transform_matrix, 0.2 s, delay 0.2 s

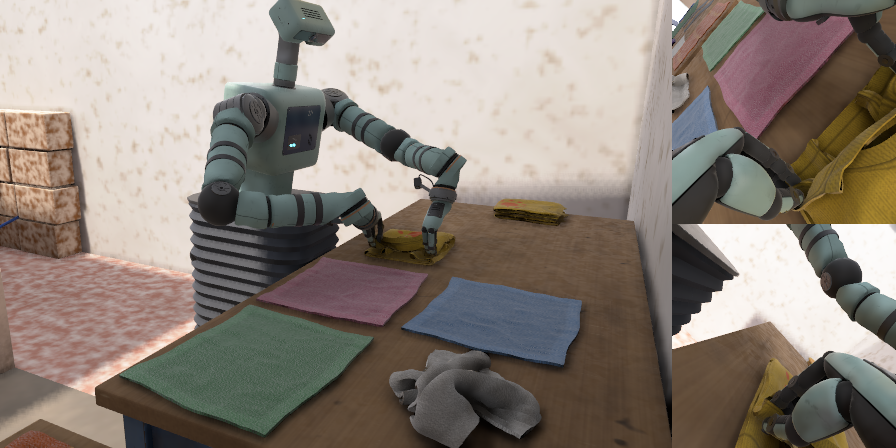R 389 -120 835, 0 42 -91, 0 91 42, 1, tips 12 29 105, 18 42 105, 4 43 106. L 539 -124 836, 0 26 -97, 0 97 26, 1, tips 12 -32 104, 18 -45 105, 4 -47 105. Base. Camera 888 -1347 1214, -43 87 -25, 89 45 1
right matrix: -1.000 -0.002 0.000 0.389 -0.002 0.906 0.424 -0.120 -0.001 0.424 -0.906 0.835; gripper: 0.001; thumb: 0.012 0.029 0.105; index: 0.018 0.042 0.105; middle: 0.004 0.043 0.106
left matrix: -1.000 -0.002 -0.003 0.539 -0.003 0.965 0.261 -0.124 0.003 0.261 -0.965 0.836; gripper: 0.001; thumb: 0.012 -0.032 0.104; index: 0.018 -0.045 0.105; middle: 0.004 -0.047 0.105
base: 0.000 0.000 0.000

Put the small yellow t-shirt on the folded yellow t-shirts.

right matrix: -1.000 -0.003 0.001 0.389 -0.002 0.906 0.422 -0.120 -0.002 0.422 -0.906 0.835; gripper: 0.032; thumb: 0.013 0.018 0.104; index: 0.018 0.062 0.106; middle: 0.003 0.062 0.105
left matrix: -1.000 -0.002 -0.003 0.539 -0.003 0.965 0.260 -0.124 0.003 0.260 -0.965 0.836; gripper: 0.032; thumb: 0.013 -0.017 0.105; index: 0.018 -0.061 0.106; middle: 0.004 -0.061 0.105
